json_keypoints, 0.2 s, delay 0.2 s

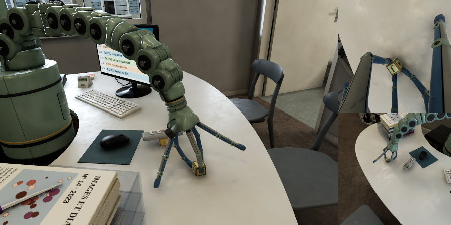R 572 -489 755, 25 -21 -94, 5 98 -21, 38, tips 0 -25 191, 139 -45 165, 15 21 192, -15 20 191, -134 -44 170. Camera 360 -1006 1205, 22 88 -43, 96 -26 -4
{"arm": {"points": [542.1, -463.8, 868.3, 571.0, -517.9, 761.1, 574.0, -461.1, 749.0], "thumb": [0.0, -25.1, 191.3], "index": [138.7, -45.1, 165.3], "middle": [15.1, 20.8, 192.0], "ring": [-14.6, 20.1, 191.4], "little": [-134.1, -43.6, 169.6]}}

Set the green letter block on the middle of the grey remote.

{"arm": {"points": [542.1, -463.9, 871.3, 571.4, -509.3, 762.3, 573.5, -470.0, 753.9], "thumb": [0.0, -10.5, 187.4], "index": [124.9, -40.5, 176.3], "middle": [8.8, 11.3, 187.7], "ring": [-8.6, 12.1, 188.4], "little": [-123.5, -40.1, 178.0]}}
